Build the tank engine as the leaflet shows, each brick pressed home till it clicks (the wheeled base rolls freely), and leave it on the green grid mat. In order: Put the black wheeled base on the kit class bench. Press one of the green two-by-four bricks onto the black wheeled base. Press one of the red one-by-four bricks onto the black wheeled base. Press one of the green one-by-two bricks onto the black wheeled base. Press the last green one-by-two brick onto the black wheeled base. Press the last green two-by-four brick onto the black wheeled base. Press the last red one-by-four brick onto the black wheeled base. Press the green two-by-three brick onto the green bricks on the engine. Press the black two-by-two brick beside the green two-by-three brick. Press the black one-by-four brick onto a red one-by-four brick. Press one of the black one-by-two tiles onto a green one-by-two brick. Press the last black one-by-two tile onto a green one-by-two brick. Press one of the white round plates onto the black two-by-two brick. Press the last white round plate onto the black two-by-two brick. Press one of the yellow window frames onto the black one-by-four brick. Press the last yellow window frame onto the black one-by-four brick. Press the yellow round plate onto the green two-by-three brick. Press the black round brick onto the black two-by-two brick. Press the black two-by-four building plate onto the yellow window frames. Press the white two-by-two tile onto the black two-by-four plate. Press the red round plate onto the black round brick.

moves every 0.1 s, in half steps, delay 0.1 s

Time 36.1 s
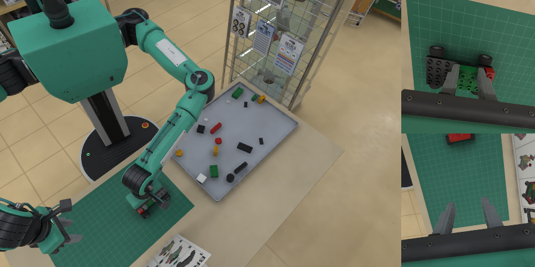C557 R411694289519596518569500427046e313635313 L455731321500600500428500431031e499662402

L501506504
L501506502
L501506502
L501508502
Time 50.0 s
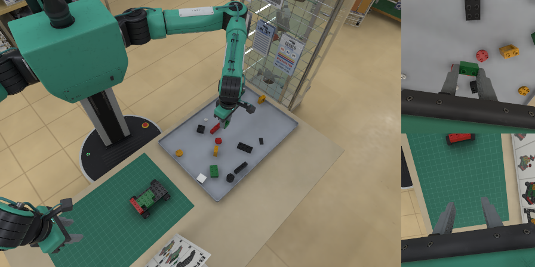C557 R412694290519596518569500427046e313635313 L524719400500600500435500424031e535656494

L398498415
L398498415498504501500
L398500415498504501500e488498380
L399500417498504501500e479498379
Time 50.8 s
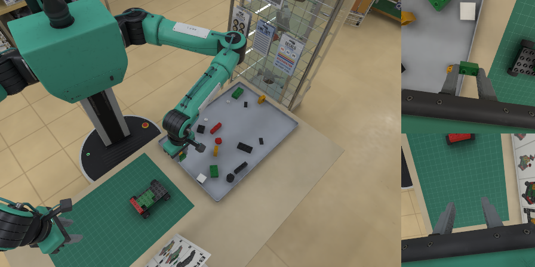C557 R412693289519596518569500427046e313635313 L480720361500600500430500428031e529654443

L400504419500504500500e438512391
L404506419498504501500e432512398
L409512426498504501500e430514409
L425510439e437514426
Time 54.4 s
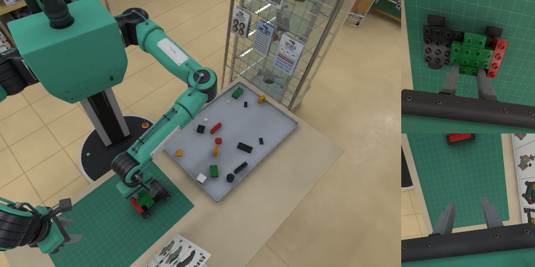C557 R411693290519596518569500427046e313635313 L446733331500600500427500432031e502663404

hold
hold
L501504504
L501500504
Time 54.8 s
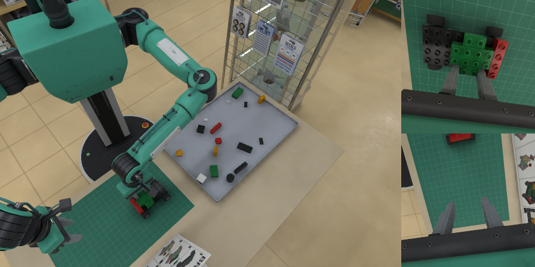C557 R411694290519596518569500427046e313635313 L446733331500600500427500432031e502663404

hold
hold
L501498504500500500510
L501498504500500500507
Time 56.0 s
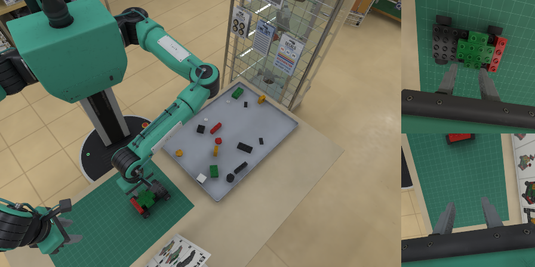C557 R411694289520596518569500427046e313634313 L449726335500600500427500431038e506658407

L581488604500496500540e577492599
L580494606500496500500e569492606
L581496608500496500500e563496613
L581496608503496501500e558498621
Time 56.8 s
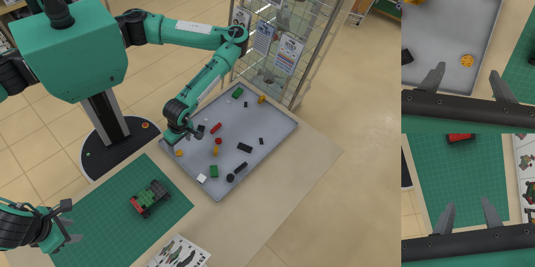C557 R411694290519596518569500427046e313635313 L483723380500600500431500427078e533656457

Re506504500 L581502608e510506640
L581500608502496499500e497502641
L581502608502494499500e485506639
L581498604
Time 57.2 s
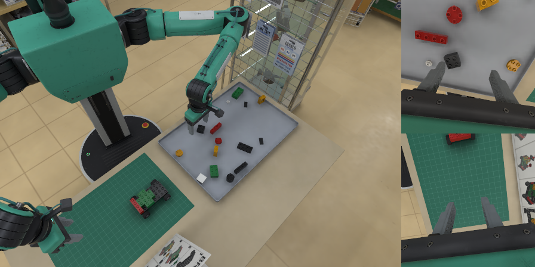C557 R412694290519596518569500427046e313635313 L501724404500600499434499425078e535656489

L580502606502496499500
L578504607502496499500
L580504606502496499500
L579504604500496500500
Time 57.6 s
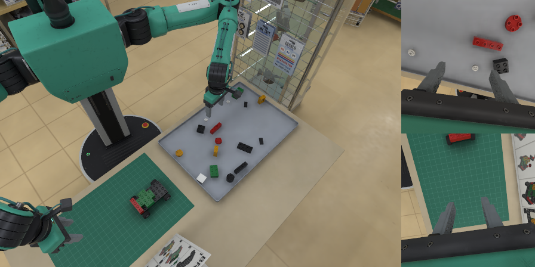C557 R412693290519596518569500427046e313635313 L519724427500600500436499423078e527658519

L579506604500496500500
L577508605501496497500
L575510599501496497500
Re504502499 L562512583e464506544
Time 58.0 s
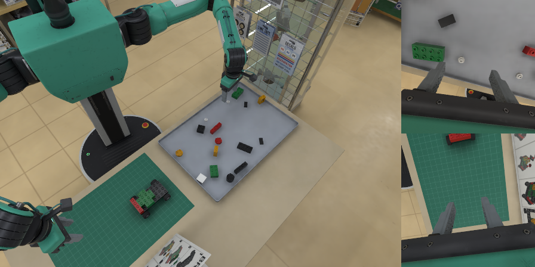C557 R412693290519596518569500427046e313635313 L536726450500600499438499421078e515659540

L546514562502498499500e476508527
L527512537
L511510517
L503504507
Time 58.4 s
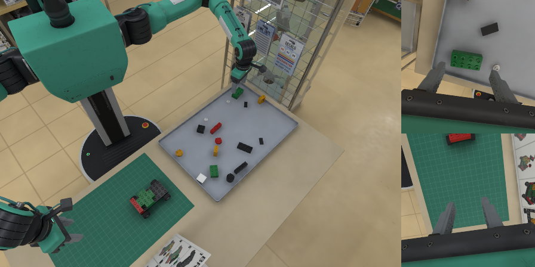C557 R412693290519596518569500427046e314635313 L547729464500600500440500420078e509659547

hold
hold
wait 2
L497498499
L495498498
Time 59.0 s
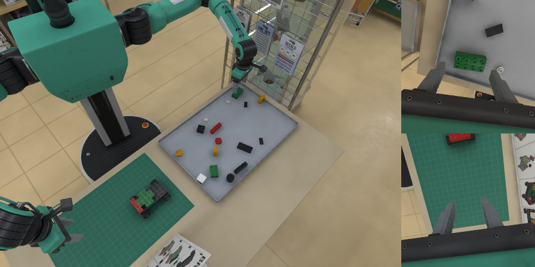C557 R412694290519596518569500427046e314635313 L548730465500600500440500420078e508659548

L495498498
hold
hold
L497506499
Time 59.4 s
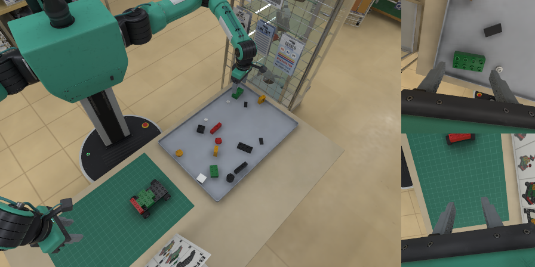C557 R412693290519596518569500427046e314635313 L547730465500600500440500420078e509659547

L496518500
L496534500
L498544501
L498536501
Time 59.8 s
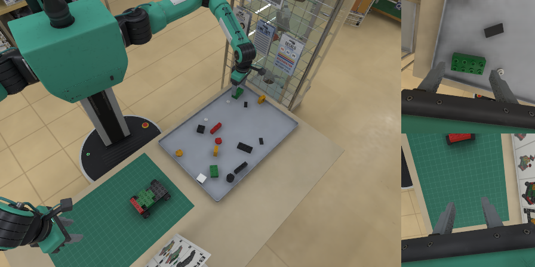C557 R412693290519596518569500427046e313635313 L547734464500600500440500420078e509659547

L498520501500500500460
L498506501498500501460
L498498501500500500460
L498498501499500498490
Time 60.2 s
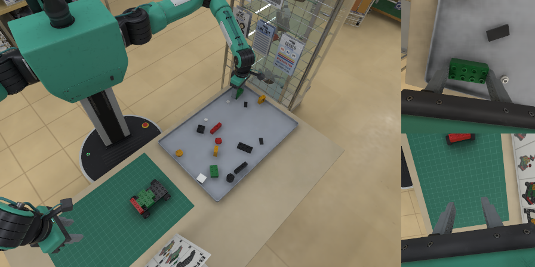C557 R412694290519596518569500427046e314635313 L547740464500600500440500420063e510659545

L498498501499500498490
L498496501500500500490
L497492499
L493470494500502500500
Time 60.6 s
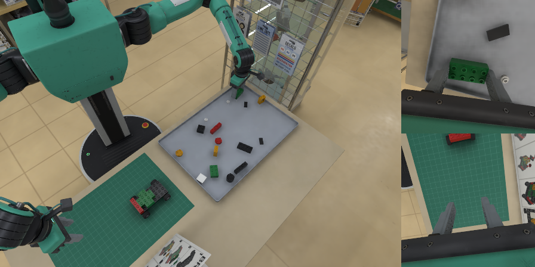C557 R412693290519596518569500427046e313635313 L547740464500600500440500420063e510659546

L485446482500508500500
L463440450500520500500
L439448416500530500500
R497500499 L428460397500534500500
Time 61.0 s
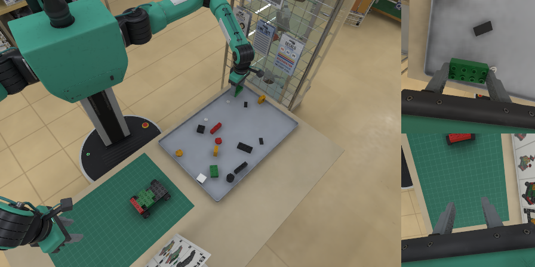C557 R412693290519596518569500427046e313635313 L543731459500600500434500425063e511659544

L426470392500538500500
L424476392500540500500
L424480392500542500500
Re504504499 L424484394500546500500e552488385
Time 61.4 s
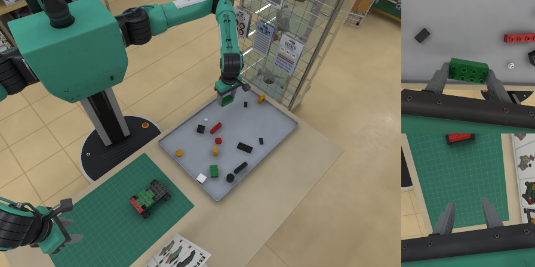C557 R412694290519596518569500427046e314635313 L528724435500600500415501447063e523658527

L424486392498548501500
L424486392498546501500
L422492393501546502500
L424492392500548500500e518488360
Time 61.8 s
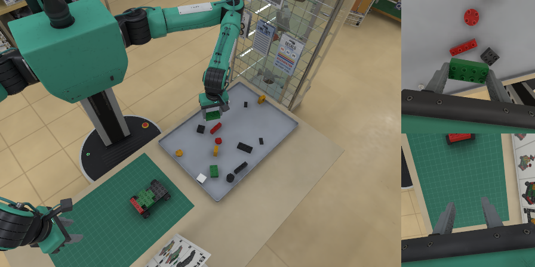C557 R412694290519596518569500427046e313635313 L512721412500600500402500479063e533656501

Re504502499 L424494392498548501500
L424492392498548501500e498496361
L424496392498548501500e485504362
L424502394498546501500e476504366
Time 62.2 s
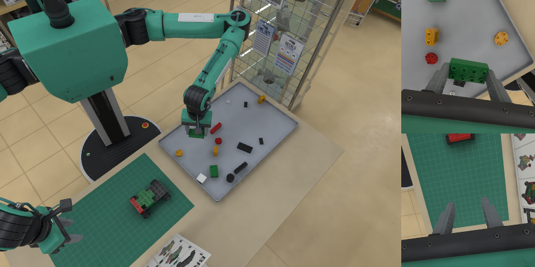C557 R412693289519596518569500427046e313634313 L495720387500600501401500516063e535653470

L426498392497544499500e466506369
L424500392498542501500e457502373
L425506396500540500500
L428506397499536498500
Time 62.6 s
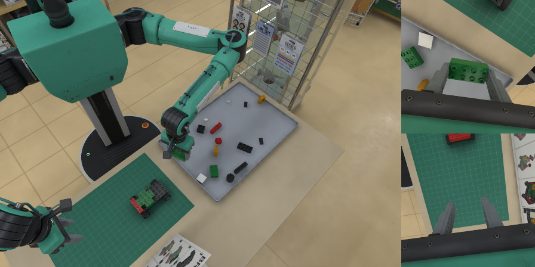C557 R412694290519596518569500427046e313635313 L479720363500600500413500549063e528654440

L433506404497532499500
L445510420498526501500
L459512439498518501500e452508437
L471512458498510501500
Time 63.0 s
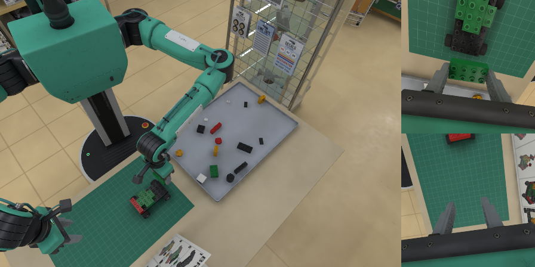C557 R411694289519596518569500427046e313636313 L464722342500600501427499569063e515656418

L483512472498506501500
L493512488
L499510498
hold
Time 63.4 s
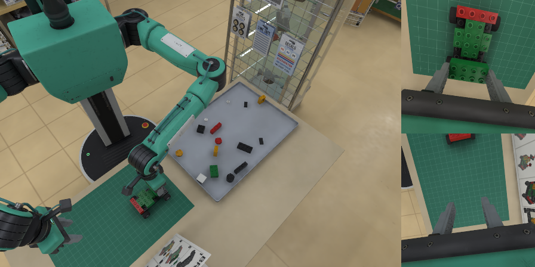C557 R411694289519596518569500427046e313636313 L459725334500600501432500573063e509657411

hold
hold
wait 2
L502498506
hold
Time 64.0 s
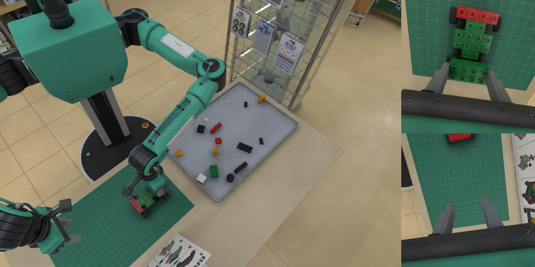C557 R411694289519596518569500427046e313636313 L459726334500600500432500573063e509658411

L501498504
hold
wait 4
L501506504
L503514503
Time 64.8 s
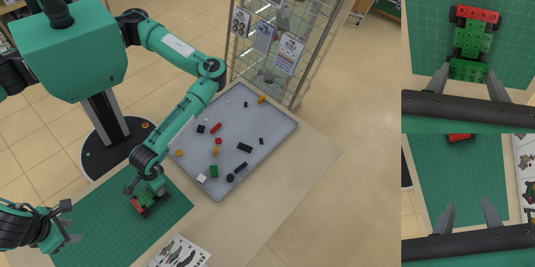C557 R411694289519596518569500427046e313636313 L460726335500600500432500573063e510658412

L503518501500498500500
L501518502
L499514503
L498510501
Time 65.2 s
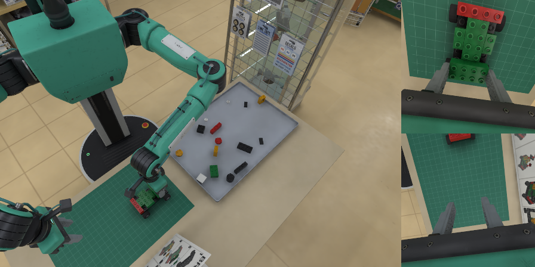C557 R411694289519596518569500427046e313636313 L460730335500600501431499572063e510660412

L498508501
L499508503
L501510502
L501512504
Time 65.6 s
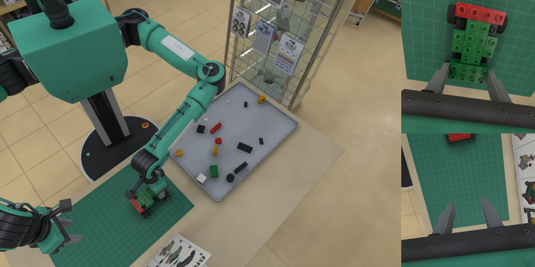C557 R411694289519596518569500427046e313636313 L460732335500600500431500572063e509662411

L501520504
L501524504500500500500
L501524504
L501518504
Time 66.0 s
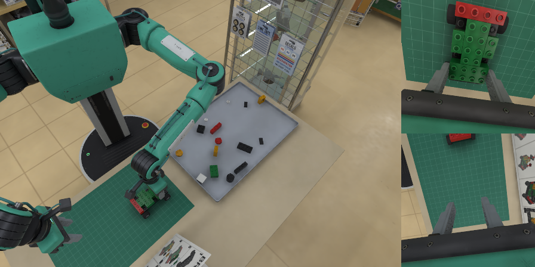C557 R411693290519596518569500427046e313636313 L459733334500600500431500572063e509662411

L502510506
L502502506
L501500504
hold
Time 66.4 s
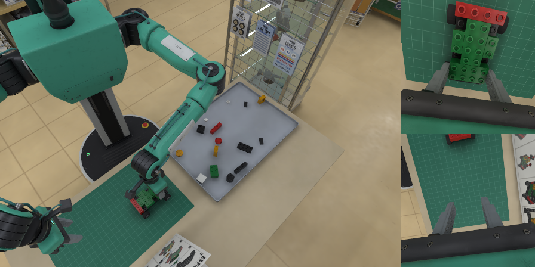C557 R411694289519596518569500427046e313636313 L460733335500600500431500572063e509662411

hold
hold
L501500504500500500513
hold
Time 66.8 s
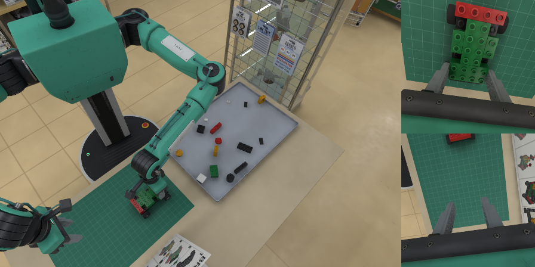C557 R411694289519596518569500427046e313636313 L460733334500600500431500572063e509662411

hold
hold
hold
L501494502
L501488502
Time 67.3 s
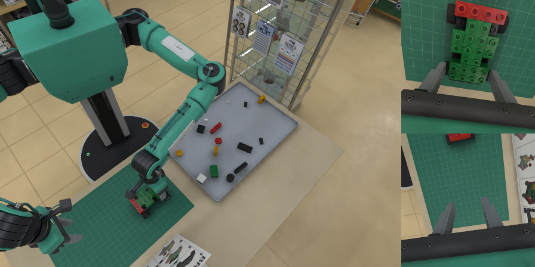C557 R411694289519596518569500427046e313636313 L460733335500600500431500572076e510662411

L502462506e503480503
Re506502498 L508440516500494500500e511466511
L537450552500476500500e540474547
Re506500500 L568476587500456500500e564484582
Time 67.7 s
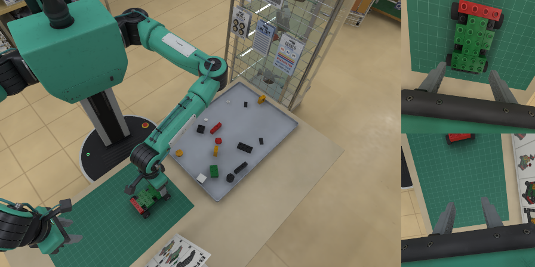C557 R411694289519596518569500427046e313635313 L461724337500600500428500569076e511658413

L582492605500442500500e570494603
L583496609501436502503e565498612
L581498608501432502500e555494614
L581500608502428499500
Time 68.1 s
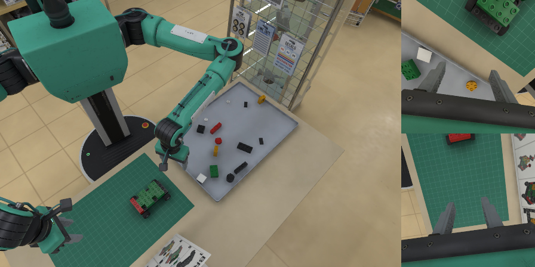C557 R412693290519596518569500427046e313635313 L479722359500600499405500532079e525655435

L583502607502426499500
L583504609500424500500
L581508610501426502500
L581508608501430502500e510504625
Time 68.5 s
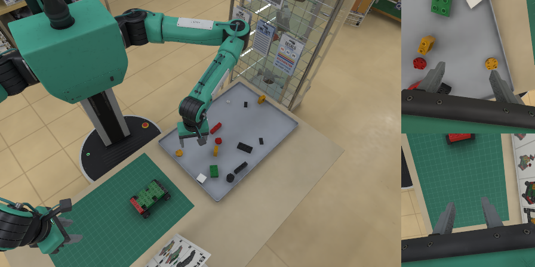C557 R412693290519596518569500427046e313635313 L496723383500600499403500476079e534656463

L579510604502434499500e500502622
L576516601502442499500e494508616
L562520583500456500500e488512595
L547518561500470500500e490506568
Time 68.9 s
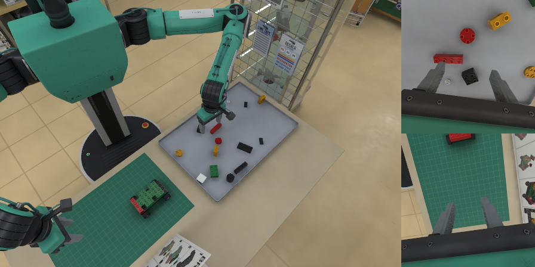C557 R412694290519596518569500427046e313635313 L513726405500600500425500434079e535657492

L527516537502484499500e493504533
L510512515502494499500
L502506506
hold
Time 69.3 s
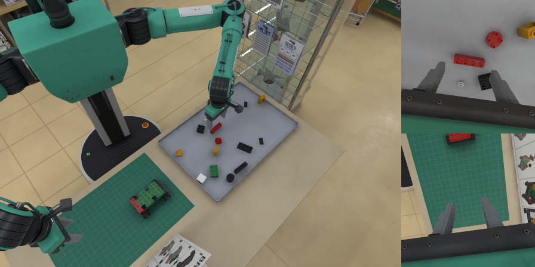C557 R412694290519596518569500427046e313635313 L519730412500600500432500426079e533658502

hold
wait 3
L497498499
L497498497
hold
